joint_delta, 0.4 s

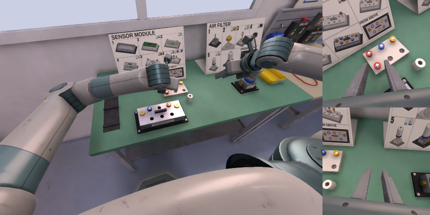R joints 69 89 -66 137 -119 71 59, 517 -461 982, 61 -7 -79, -12 -99 -1, 28. L joints 73 2 -79 114 -142 96 73, 559 -176 939, 57 -30 -77, -47 -88 0, 43. Torso joints 657. Camera 125 -24 1373, 57 -17 -80, -28 -96 0

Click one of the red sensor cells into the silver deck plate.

R500500500500500500500500 L489498489473485475489494
